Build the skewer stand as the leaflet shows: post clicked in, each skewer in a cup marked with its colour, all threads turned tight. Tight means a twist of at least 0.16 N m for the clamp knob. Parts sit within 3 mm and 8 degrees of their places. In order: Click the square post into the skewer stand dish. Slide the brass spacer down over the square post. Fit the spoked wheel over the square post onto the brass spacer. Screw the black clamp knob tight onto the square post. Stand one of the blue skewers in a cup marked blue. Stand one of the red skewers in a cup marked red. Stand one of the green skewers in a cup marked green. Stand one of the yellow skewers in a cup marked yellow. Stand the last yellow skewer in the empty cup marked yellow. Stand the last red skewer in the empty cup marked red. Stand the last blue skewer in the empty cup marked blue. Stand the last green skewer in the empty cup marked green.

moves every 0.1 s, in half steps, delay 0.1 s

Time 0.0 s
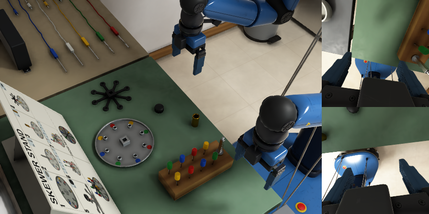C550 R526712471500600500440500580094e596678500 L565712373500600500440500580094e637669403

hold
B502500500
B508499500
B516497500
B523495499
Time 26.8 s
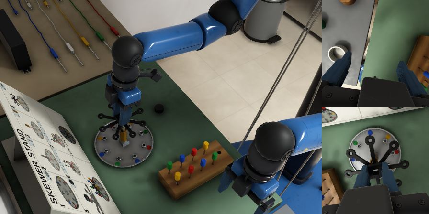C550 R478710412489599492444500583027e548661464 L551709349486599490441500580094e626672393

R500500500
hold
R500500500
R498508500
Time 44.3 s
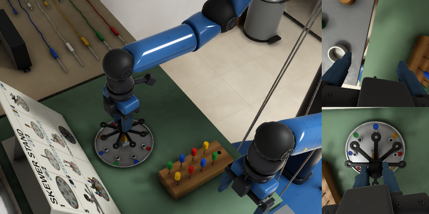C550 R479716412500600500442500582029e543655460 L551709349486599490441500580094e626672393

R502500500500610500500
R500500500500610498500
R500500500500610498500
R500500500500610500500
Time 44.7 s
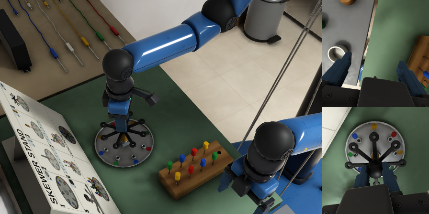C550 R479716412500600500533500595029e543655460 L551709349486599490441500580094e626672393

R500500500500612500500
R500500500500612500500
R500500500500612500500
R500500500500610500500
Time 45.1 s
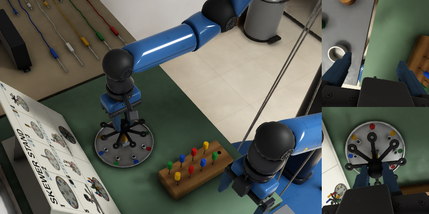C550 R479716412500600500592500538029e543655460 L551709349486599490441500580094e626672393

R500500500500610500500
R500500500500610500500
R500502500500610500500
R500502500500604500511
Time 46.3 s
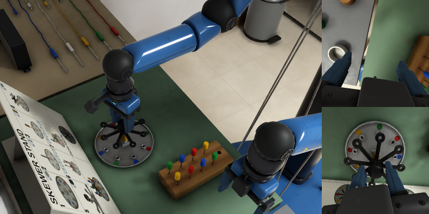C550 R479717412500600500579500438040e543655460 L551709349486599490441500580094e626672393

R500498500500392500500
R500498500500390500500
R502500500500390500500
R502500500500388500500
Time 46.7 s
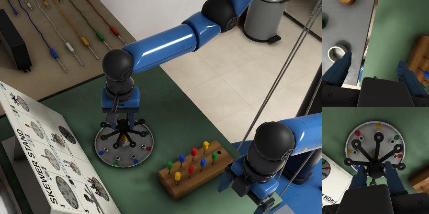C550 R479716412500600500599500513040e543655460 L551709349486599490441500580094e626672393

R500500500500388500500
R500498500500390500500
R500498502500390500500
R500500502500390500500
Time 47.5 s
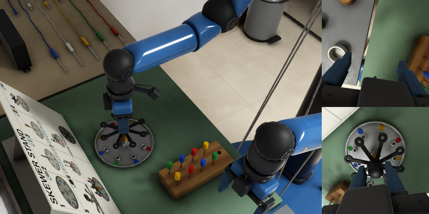C550 R479716412500600500465500594040e543655460 L551709349486599490441500580094e626672393

R500500500500390500500
R500498500500388500500
R500500500500388500500
R500500500500390500500
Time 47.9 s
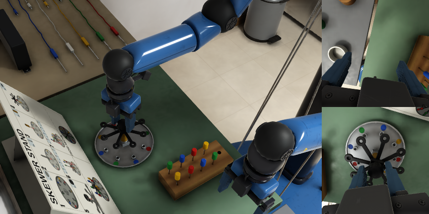C550 R479716412500600500411500546040e543655460 L551709349486599490441500580094e626672393

R500498502500390500500
R500498500500388500500
R500498500500390500500
R502498500500390500500
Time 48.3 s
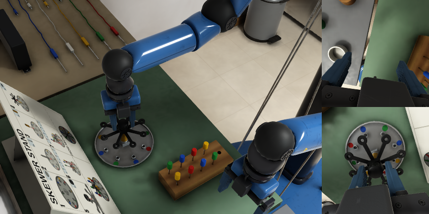C550 R479716412501600500411501455040e543655459 L551709349486599490441500580094e626672393

R500498500500390500500
R500500500498390500500
R500500500498390500500
R500500502500390502500
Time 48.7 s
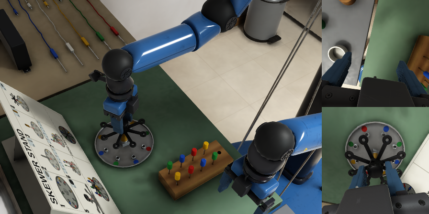C550 R479716412501600500465500407040e543655459 L551709349486599490441500580094e626672393

R500498500500390502500
R502498500500396500460
R502500500500436500500
R500500500500478500500
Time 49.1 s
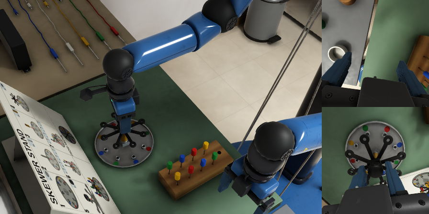C550 R479716412500600500542500409040e543655460 L551709349486599490441500580094e626672393

hold
hold
hold
hold
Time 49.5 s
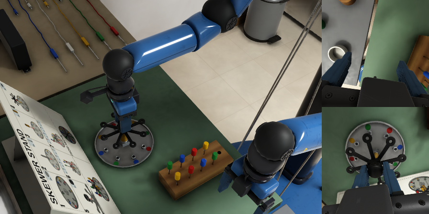C550 R479716412500600500544500410029e543655460 L551709349486599490441500580094e626672393

hold
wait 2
R500500500500546500500
R500500500500594500500
R502500500500610500500
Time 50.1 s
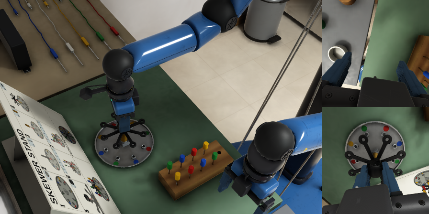C550 R479716412500600500521500402028e543655460 L551709349486599490441500580094e626672393

R502500500500610500500
R502500500500610500500
R500500500500610500500
R500500500500612500500
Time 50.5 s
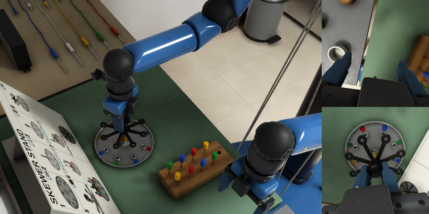C550 R479716412500600500441500419028e543655460 L551709349487599490441500580094e626672393

R500500500500612500500
R500500500500610500500
R500500500500610500500
R500500500500612500500
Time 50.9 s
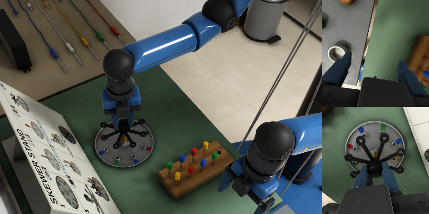C550 R479716412500600500400500501028e543655460 L551709349486599490441500580094e626672393

R500500500500610500500
R500500500500610500500
R500500500500610500500
R500500500500612500500
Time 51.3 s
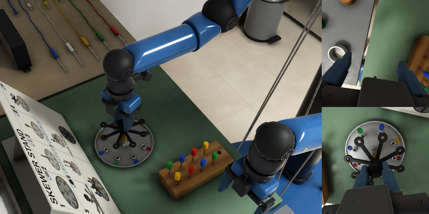C550 R479716412500600500426500568028e543655460 L551709349486599490441500580094e626672393

R500500500500612500500
R500500500500610500500
R500500500500610500500
R500500500500610500500
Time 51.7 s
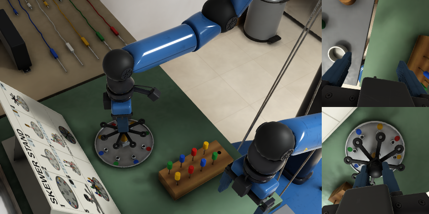C550 R479716412500600500512500599028e543655460 L551709349486599490441500580094e626672393

R500500500500612500500
R500500500500612500500
R500500500500610500500
R500500500500610500500
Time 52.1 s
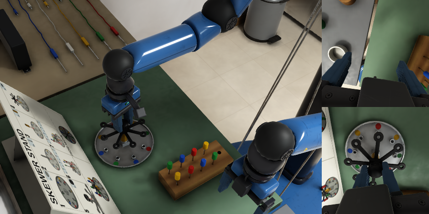C550 R479716412500600500576500565028e543655460 L551709349486599490441500580094e626672393

R500500500500610500500
R500500502500612500500
R500500502500612500500
R500500500500610500500
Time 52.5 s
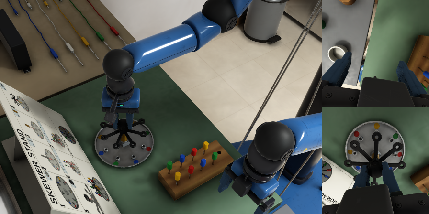C550 R479716412500600500599500486028e543655460 L551709349486599490441500580094e626672393

R500500500500602500511
R500500500500564500500
R500500500500522500500
hold
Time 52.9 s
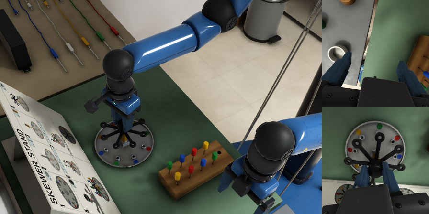C550 R479716412500600500574500433033e543655460 L551709349486599490441500580094e626672393

hold
hold
R502500502500492500500
R502500502500454500500
R500498500500412500500
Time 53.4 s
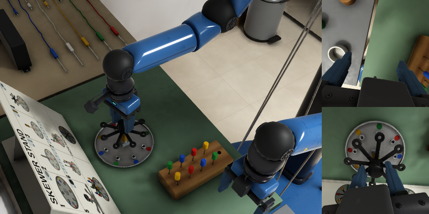C550 R479717412500600500576500435039e543655460 L551709349486599490441500580094e626672393

R500498500500394500500
R500500500500390500500
R500500500500388500500
R500500500500388500500
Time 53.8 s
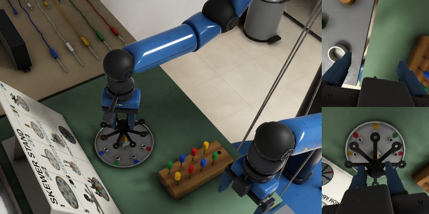C550 R479717412500600500599500514039e543655460 L551709349486599490441500580094e626672393

R500498500500390500500
R500498500500390500500
R500500500500390500500
R502500502500390500500
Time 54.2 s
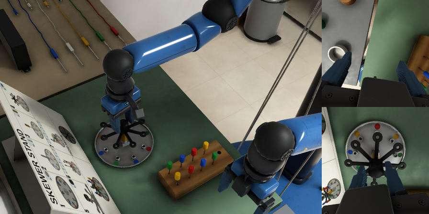C550 R479716412500600500556500583039e543655460 L551709349486599490441500580094e626672393

R502500502500390500500
R500500500500388500500
R500500500500388500500
R500498500500390500500
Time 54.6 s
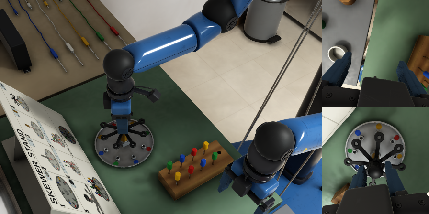C550 R479717412500600500475500597039e543655460 L551709349486599490441500580094e626672393

R500498500502390500500
R500500500500390500500
R502500500500390500500
R500498500500390500500
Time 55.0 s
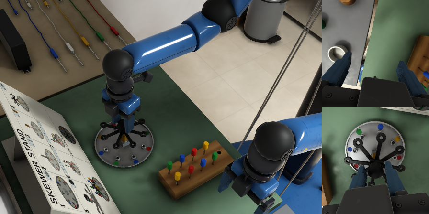C550 R479717412500600500416500555039e543655460 L551709349486599490441500580094e626672393

R500498500500390500500
R500498500500390500500
R500500500500390500500
R500500500500390500500
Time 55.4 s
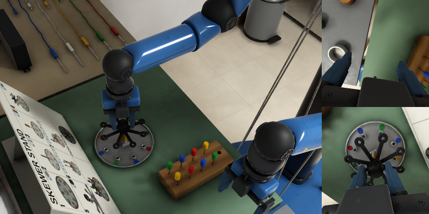C550 R479716412501600500406501465039e543655459 L551709349486599490441500580094e626672393

R500500502500388500500
R500498500498388500500
R502498500498390500500
R502500500500390500500
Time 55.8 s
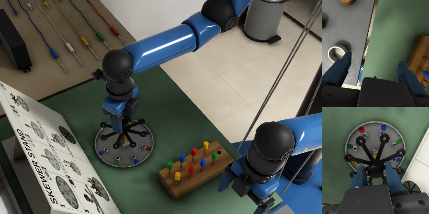C550 R479716412501600500455500411039e543655460 L551709349486599490441500580094e626672393

R500500500500390502500
R500498500500398500460
R500500502500436500500
R500500500500478500500
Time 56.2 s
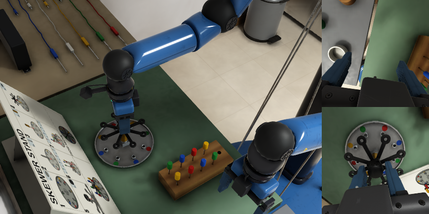C550 R479716412500600500534500406039e543655459 L551709349486599490441500580094e626672393

R500500500500496500500
R500498500
hold
hold
hold
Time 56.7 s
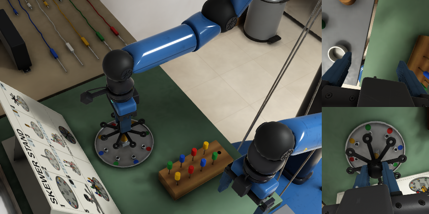C550 R479717412500600500544500410028e543655459 L551709349487599490441500580094e626672393

R500498500500548500500
R500498500500594500500
R500498500500608500500
R500498500500610500500
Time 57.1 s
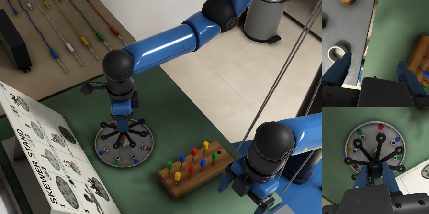C550 R479717412500600500500500400028e543655460 L551709349486599490441500580094e626672393

R500498500500612500500
R500498500500610500500
R500498500500610500500
R500498500500610500500
